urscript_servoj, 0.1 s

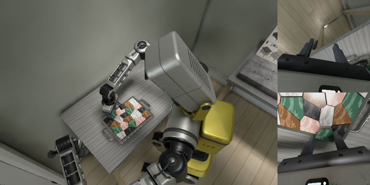R joints 92 16 -108 91 92 -73 -108, 435 -26 855, 0 0 -100, -5 100 0, 54. L joints 76 55 -81 97 -98 89 -120, 460 279 883, -1 0 -100, 32 -95 0, 59. Torso joints 389. Base. Camera 113 392 1766, 20 -54 -82, -94 -35 0
servoj([1.6073, 0.2799, -1.8775, 1.5909, 1.5991, -1.2723, -1.8869]) # right
rq_move(130) # right
servoj([1.3297, 0.9588, -1.4138, 1.6916, -1.7101, 1.5523, -2.0906]) # left
rq_move(119) # left
set_torso([0.389])
set_base([0.000, 0.000, 0.0000])

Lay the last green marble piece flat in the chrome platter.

servoj([1.5925, 0.2779, -1.8853, 1.5915, 1.5841, -1.2610, -1.8781]) # right
rq_move(153) # right
